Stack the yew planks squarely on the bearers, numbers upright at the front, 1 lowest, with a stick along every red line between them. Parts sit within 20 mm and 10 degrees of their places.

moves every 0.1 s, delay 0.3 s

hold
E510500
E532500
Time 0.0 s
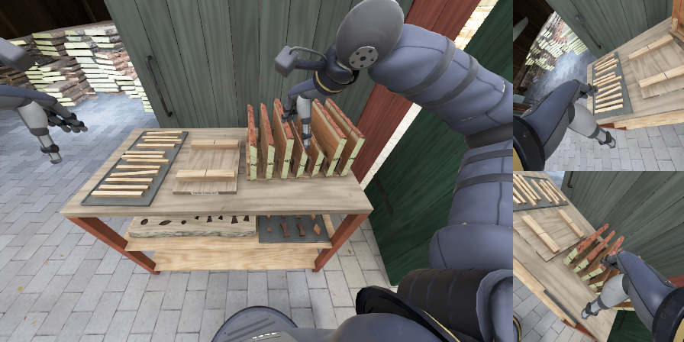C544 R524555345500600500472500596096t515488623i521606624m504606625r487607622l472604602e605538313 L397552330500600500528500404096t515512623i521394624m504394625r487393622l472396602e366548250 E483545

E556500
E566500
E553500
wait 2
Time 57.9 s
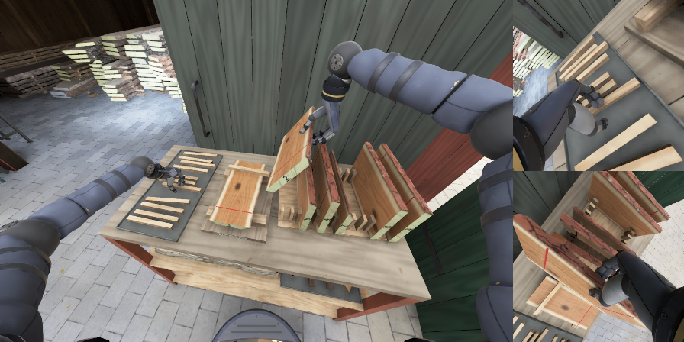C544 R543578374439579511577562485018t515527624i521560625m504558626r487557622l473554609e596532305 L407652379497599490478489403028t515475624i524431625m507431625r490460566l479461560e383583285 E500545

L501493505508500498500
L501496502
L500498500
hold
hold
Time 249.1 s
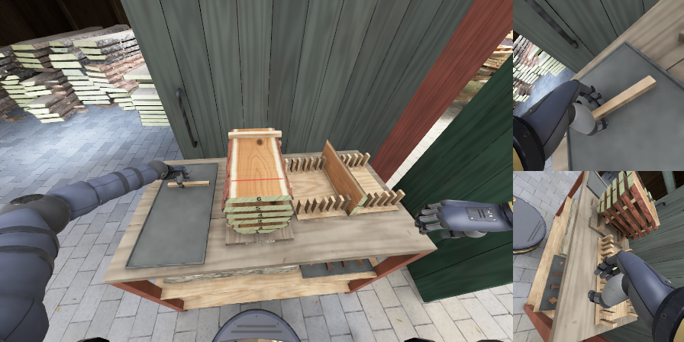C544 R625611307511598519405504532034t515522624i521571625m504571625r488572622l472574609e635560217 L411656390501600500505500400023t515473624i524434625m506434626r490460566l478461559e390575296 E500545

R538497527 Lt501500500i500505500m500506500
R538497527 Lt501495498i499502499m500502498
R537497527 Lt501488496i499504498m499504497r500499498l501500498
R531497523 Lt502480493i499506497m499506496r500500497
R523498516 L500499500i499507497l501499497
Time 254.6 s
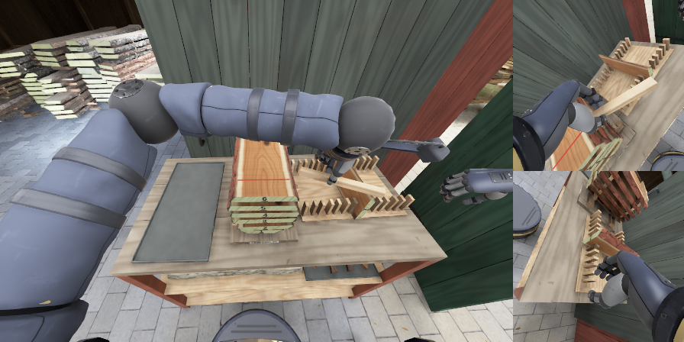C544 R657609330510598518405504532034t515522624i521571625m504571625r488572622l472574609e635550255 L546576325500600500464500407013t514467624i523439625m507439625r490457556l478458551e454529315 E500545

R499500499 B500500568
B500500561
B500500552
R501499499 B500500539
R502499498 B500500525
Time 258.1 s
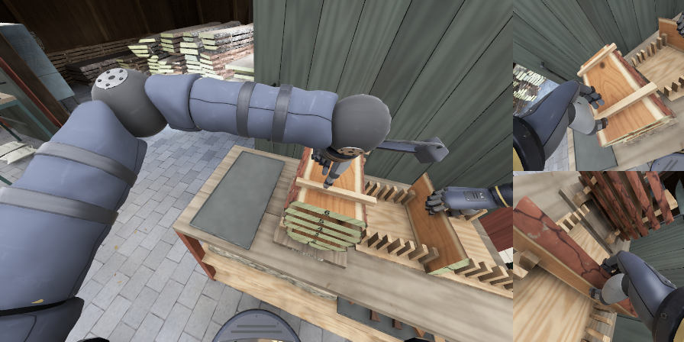C544 R657629330511598518406504533021t515529624i521565625m504565626r488564622l472563609e635554256 L540571321500600500464501407038t515480625i524427625m506427625r490459558l478460553e451522314 E500545

Rt507547471i499472488m501485494r501492497 L461471472i500497500r500500502l500500502
R500499500501501500500t507547471 L461471472r500500502
R500498500 L461471472r500500502l501501502e468483487
R500493499 L461471472r500500502
R500486499 L462472472
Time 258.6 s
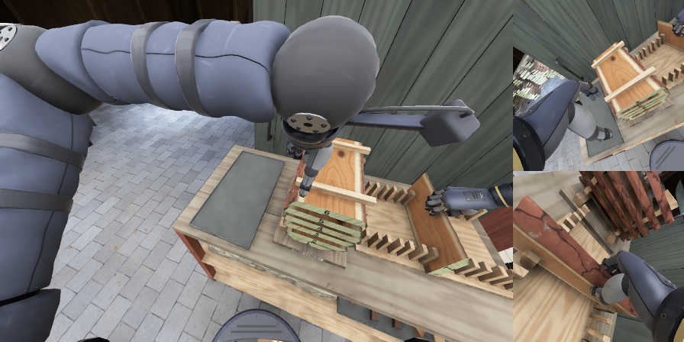C544 R657629330511598518406504532018t516531624i523564625m504564625r488564622l473563609e635554256 L520554307501600501464501407073t515497625i524409625m506410625r490459564l478460558e434513309 E500545

R500476500 L467477476r500501501
R500467500 L474482481
R499459499 L485490489
R497450500 L494497496
R489448502499501497500
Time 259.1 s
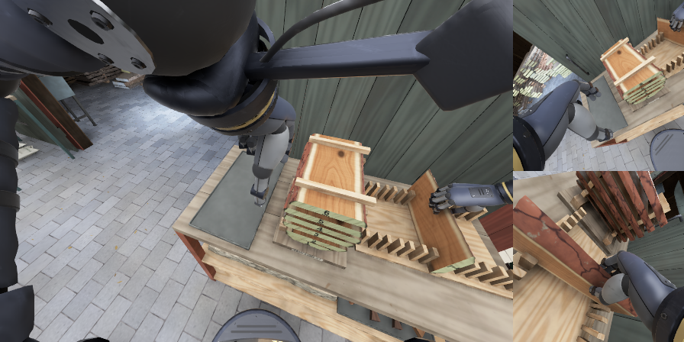C544 R657621330511598518406504533018t517531624i524564625m504564625r488564621l473563609e636552253 L502541294501600501464501407073t515497625i524409625m506410625r490460566l479461559e419506302 E500545

R477451505498501495500
R467452506498501494500
R462454507498501494500
R459457508497500494500i496471486
R458459508497500494500
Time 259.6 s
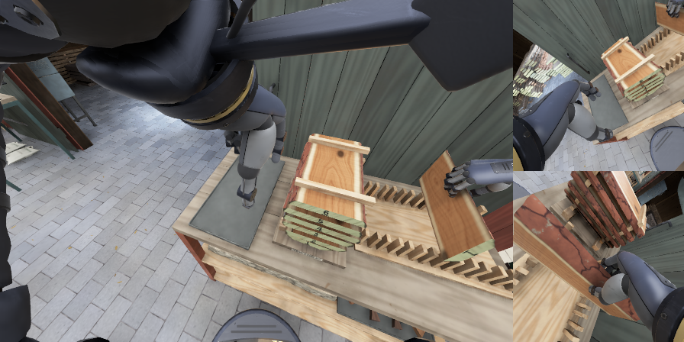C544 R649596331517597516406511534017t518532624i524564625m504563625r488562621l473561609e637549246 L501540293500600500464500407073t515497625i524409625m506410625r490460566l479461559e418506301 E500545

R456461509498501494500
R455463509498501494500e496486514
R453464508498500494500t502545472i500469486m501486493r501496499e495482518
R452465508498500494500e493480521
R451468509498500494500e491479524
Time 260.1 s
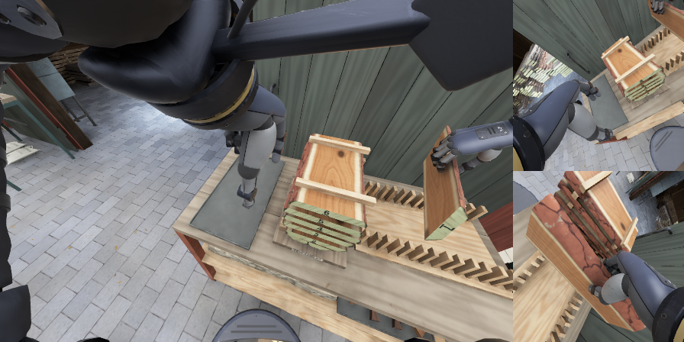C544 R627576336529595511409524534016t520533623i519566625m504563625r488560620l473560609e636545251 L501540293500600500464500407073t515497625i524409625m506410625r490460566l479461559e418506301 E500545

R452469509498501494500t500545472i498468485r500496499e488478528
R451470510498501494500e485476529
R449472509497500493500e481473531
R448474509498500493500e477472533
R447476509498501493500e474472531
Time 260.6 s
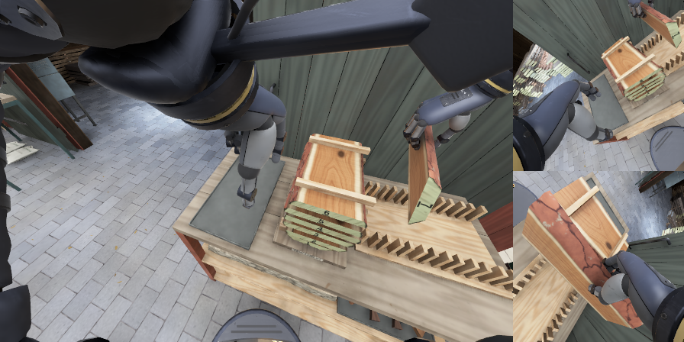C544 R602559341540591507413535533017t519533623i521566626m504563625r488561621l473560609e630533264 L501540293500600500464500407073t515497625i524409625m506410625r490460566l479461559e418506301 E500545

R446479510498501493500t499545472r500495498e469472533
R446482510497500492500e464473533
R445488510497500491500e460475533
R446493511497501491500e457478531
R455502509497501492500e462485525
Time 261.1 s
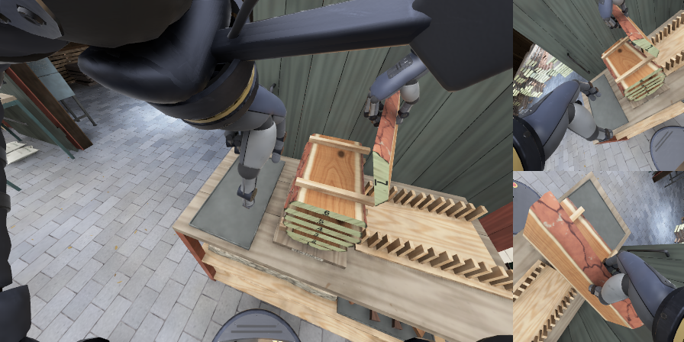C544 R574548347552585503419549532017t518533623i521566626m504564625r488561621l473560609e615518282 L501540293500600500464500407073t515497625i524409625m506410625r490460566l479461559e418506302 E500545

R467508505498500493500
R483506502499500495500t499545473m501484492
hold
hold
hold
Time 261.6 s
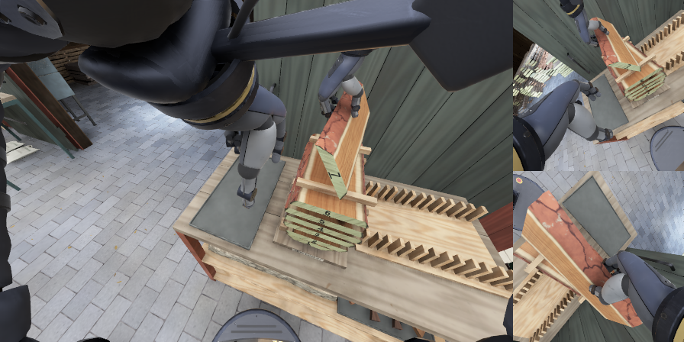C544 R554549351563577498426561530017t518533623i521566626m504564625r487561621l473560609e598512294 L501540293500600500464500407073t515497625i524409625m506410625r490460566l479461559e419506301 E500545

hold
hold
R497497499 L498500499
R497497499t498545472r501494498l500499500 L498500498
hold
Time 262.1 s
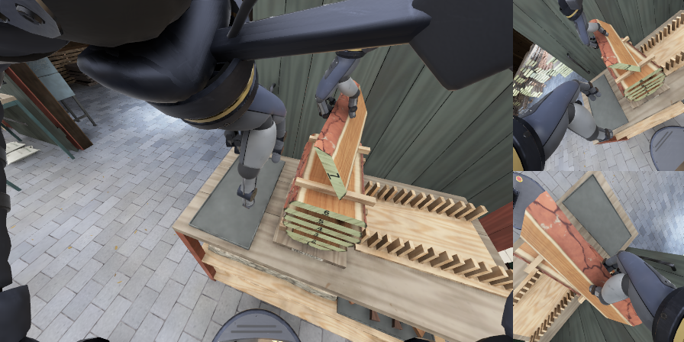C544 R554549351563578498426561530017t518533624i521566625m505564625r487561621l473560609e598512294 L501540293500600500464500407073t515497625i524409625m506410625r490460566l479461559e418506301 E500545

R499498498
hold
hold
R498501500498496500500
R497504500495492500500
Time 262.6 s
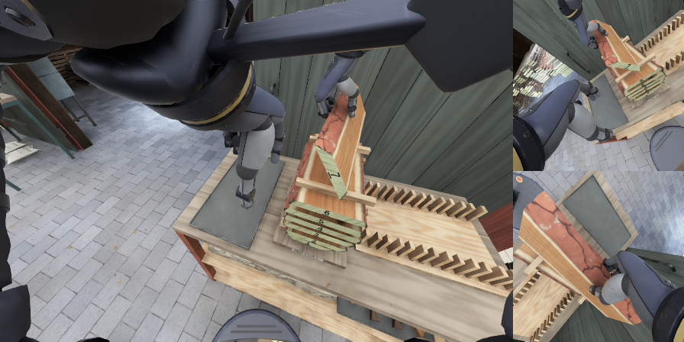C544 R554549351563578498426561530017t517533624i521566625m505564625r488562621l473560609e598512295 L500540293500600500464500407073t515497625i524409625m506410625r490460566l479461559e418506301 E500545

R495510500494491497500
R493515501493492493500
R490520502493495489500t498545473r501494498l502499500
R487522503494498486500
R485522504495500485500e468501516 L499499499
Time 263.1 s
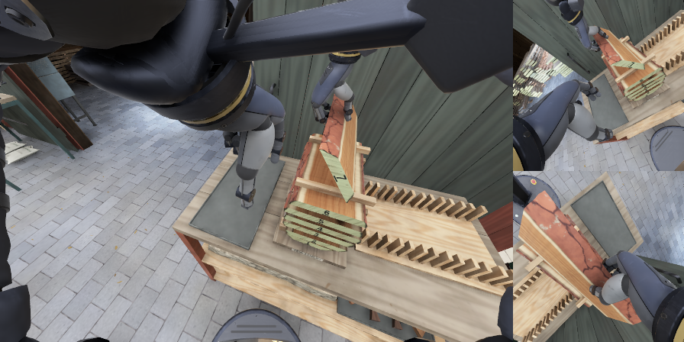C544 R552554352566575500426565516017t517533624i521566625m505564625r488562621l473560609e594514298 L500540293500600500464500407073t515497625i524409625m506410625r490460566l479461559e418506301 E500545

R484520505495500485500e466502515
R486516504495500484500e463503515
R489514502494500483500e462501512
R488516503495501484500e459501510
R485520504496501485500e459509511
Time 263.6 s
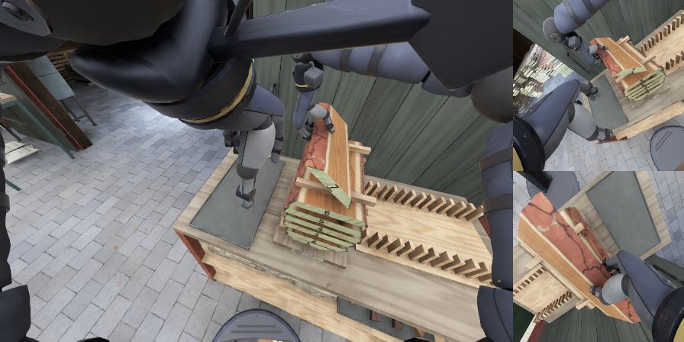C544 R546565354584554494446584507017t516532624i521565625m505564625r488562621l474560609e578516307 L500540293500600500464500407073t515497625i524409625m506410625r490460566l479461559e418506301 E500545

R486523504498501487500r500495499l499498499e466514510
R488522503499500491500e476514507
R494514502500500496500
Ri499470486r501491497l501495499
R501500500
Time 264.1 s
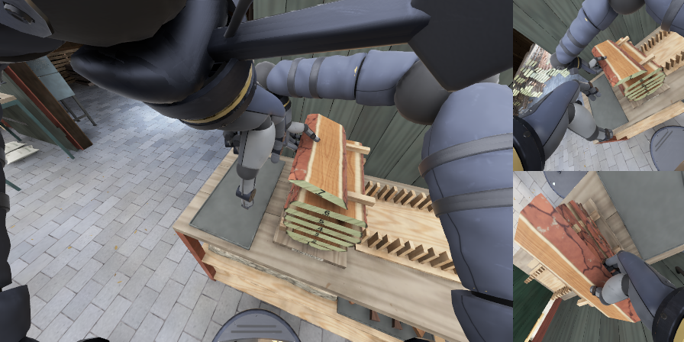C544 R540575356595531490469595502017t515532624i521565625m505564625r488563622l473563609e559521313 L500540293500600500464500407073t515497625i524409625m506410625r490460566l479461559e418506301 E500545

hold
hold
R500500500501500502500
hold
hold
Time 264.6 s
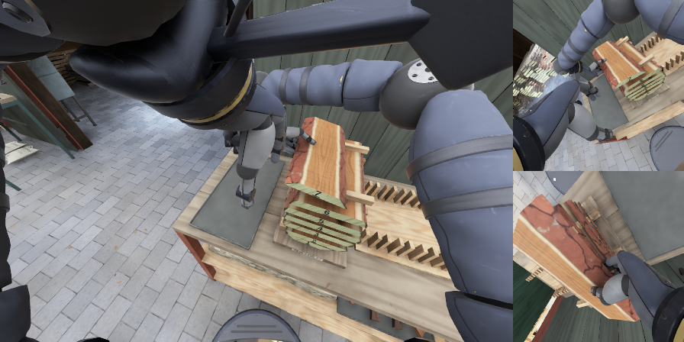C544 R539577357595530489470596502017t513532623i520565625m505564625r488564622l473564609e557522313 L500540293500600500464500407073t515497625i524409625m506410625r490460566l479461559e418506302 E500545

hold
Rt502545474
hold
R500499499501500502500
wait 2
R500500500
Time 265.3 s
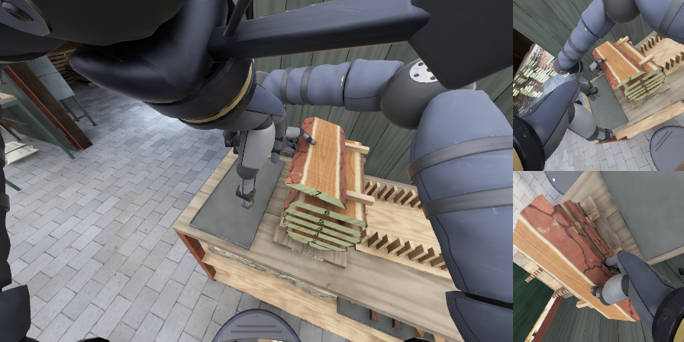C544 R540577356595530489470595502017t513532623i520565625m505564625r488564622l473564610e558522313 L500540293500600500464500407073t515497625i524409625m506410625r490460566l479461559e418506301 E500545

hold
Rt503545474m500484493
hold
hold
hold
hold
hold
hold
Rt504545474l501494498
hold
hold
hold
hold
hold
hold
hold
Rt505545474l501495499
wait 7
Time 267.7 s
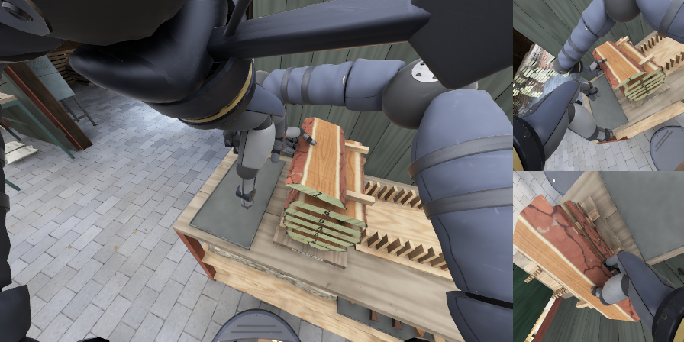C544 R540577356595531489469595502017t514532624i519565625m505564625r488564622l473564609e558522313 L500540293500600500464500407073t515497625i524409625m506410625r490460566l479461559e418506301 E500545

hold
Rt506544475i500471487
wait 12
Rm500484492l500494499
hold
hold
hold
hold
hold
hold
hold
hold
Rt507544475i501471487l501493498
hold
hold
hold
hold
hold
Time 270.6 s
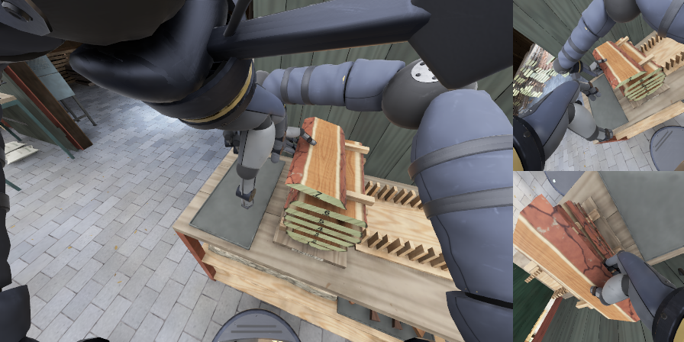C544 R540577356595531489469595502017t515532624i521564625m504564625r488563622l473563609e558522313 L500540293500600500464500407073t515497625i524409625m506410625r490460566l479461559e418506301 E500545

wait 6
R501502501501500500500t503529488i499482494m500491496r500494498l500496499
R501505501t500505499i500497500m500498500r500499500l500499500
R501506501t500499500i500501500m500501500r500501500l500501500
R501506501t500498500i500503500m500503500r500503500l500502500
R501504500t500497499i500503499m500503499r500503499l500503500
R501502499t500493500i500506500m500506500r500506499l500507499
R501501499t500488500i500512499m500512499r500508499l500510500
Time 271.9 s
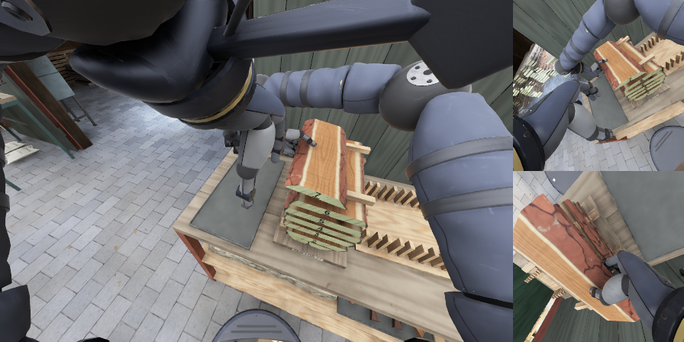C544 R540579357595530489470595502022t515529624i521567626m504566625r488566623l473566609e558523314 L500540293500600500464500407073t515497625i524409625m506410625r490460566l479461559e418506301 E500545

R499502500501500500500t500490501i500512500m500513500r500511499l499510499
R493503502t500494500i500510499m500508499r500509499l500509499
R487504504501500501500i500504500m500499501r500504499
R479502507501500503500i500496500m500495500r500499500l500500501
R473500510501500504500i500494500r500497501l500496501
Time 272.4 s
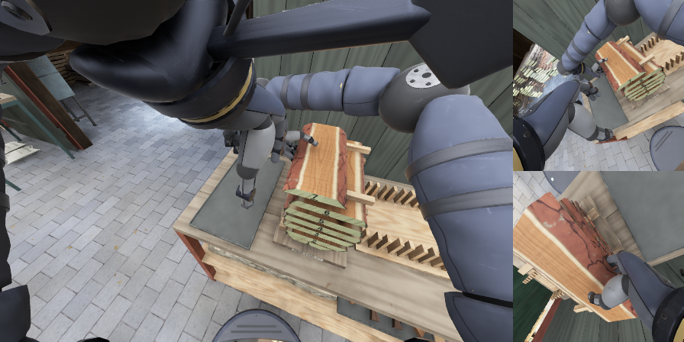C544 R539581357595531490470595503048t515518624i521581625m504580625r488578621l472580609e557524314 L500540293500600500464500407073t515497625i524409625m506410625r490460566l479461559e418506302 E500545

R476497509501503504500i500494500m500498500r500497501
R483495506501506504500
R493493504501511505500
R500492502501515506500
R504492500501514505500
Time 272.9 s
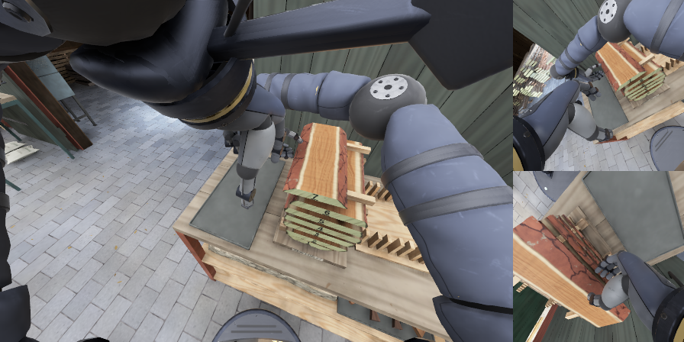C544 R528581361592537486464593506044t515517624i521576625m504576625r488577622l473579609e547529315 L500540293500600500464500407073t515497625i524409625m506410625r490460566l479461559e418506301 E500545

R507495498501510503500
R512497495501505502500
R517498493
R519499493500500502500
R521501493
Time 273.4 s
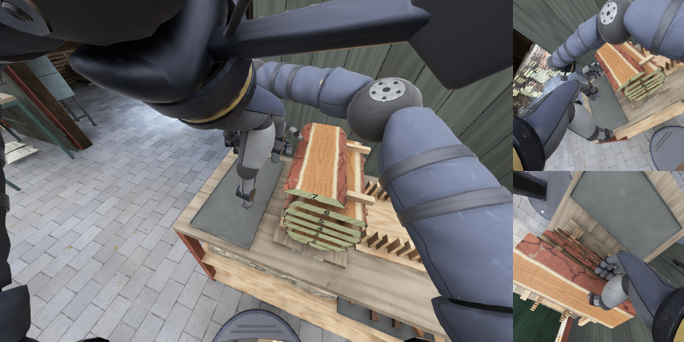C544 R530578360584544468459590516043t515517624i521576625m504576625r488576622l473578609e551528315 L500540293500600500464500407073t515497625i524409625m506410625r490460566l479461559e418506301 E500545

R522501492500500501500
R521501493501500501500i500501501e524491495
R514501496
R506501498
hold
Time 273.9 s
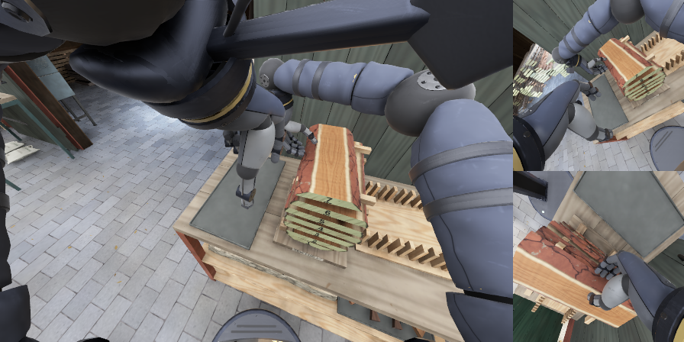C544 R540578357583547469456588517043t515517624i521575625m504575625r488576622l473578609e565525314 L500540293500600500464500407073t515497625i524409625m506410625r490460566l479461559e418506301 E500545

hold
Ri500503500
hold
R500499500t500496500i500508500m500505500r500504500l500504500
R496495502501500504500t500488501i501518500m500515500r500512500l500512499
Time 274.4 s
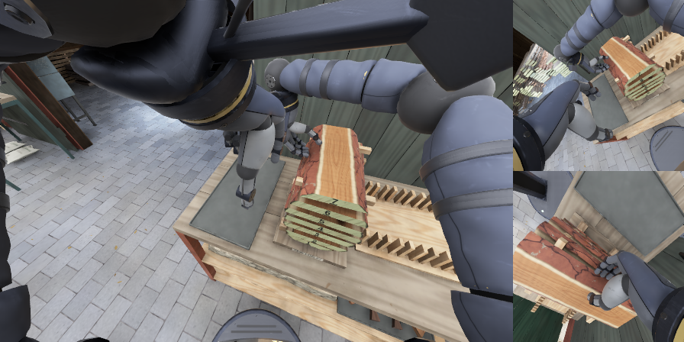C544 R541578356583547469456588517042t515517624i521574625m504576625r488576622l473578609e566524313 L500540293500600500464500407073t515497625i524409625m506410625r490460566l479461559e418506302 E500545

R493489503503500509500t500486501i501522499m500516500r500514500l500513499
R495480502505500513500i500511499m500510500
R498473497506500515500i500501500l500503499
R500468485503501510500l500501500
R500465472500501505500e519479485
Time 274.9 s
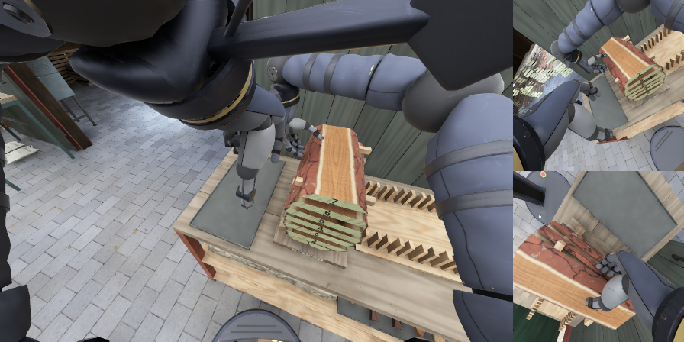C544 R539573357576558471446582520073t514505625i522595625m504591625r488590622l473592608e569522312 L500540293500600500464500407073t515497625i524409625m506410625r490460566l479461559e418506301 E500545

R498467463i500499500
R497471458
R497475456e517481483
R497478457e512474478
R497484463500500499500e508477480
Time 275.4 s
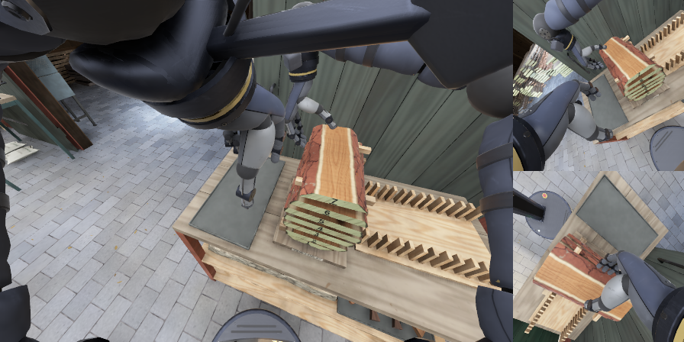C544 R537557342570566473438575523073t515503625i521591625m504591625r488591622l473593608e581512304 L500540293500600500464500407073t515497625i524409625m506410625r490460566l479461559e418506302 E500545

R496490471501500499500e505486487
R497495484e503494494
R499499495
hold
hold
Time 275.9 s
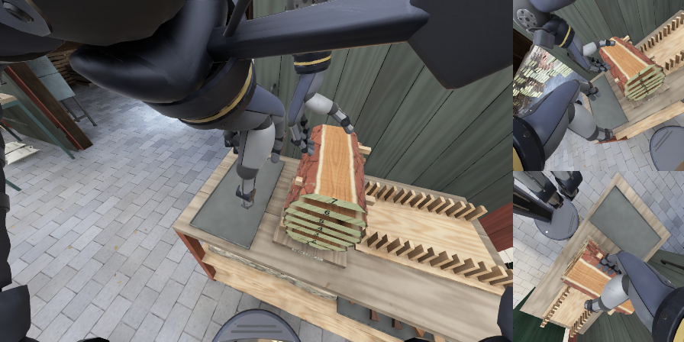C544 R536549325571566474439575524073t515503625i521591625m504591625r488591622l473593608e586503296 L500540293500600500464500407073t515497625i524409625m506410625r490460566l479461559e418506302 E500545

R500500500
hold
hold
R501500500
hold
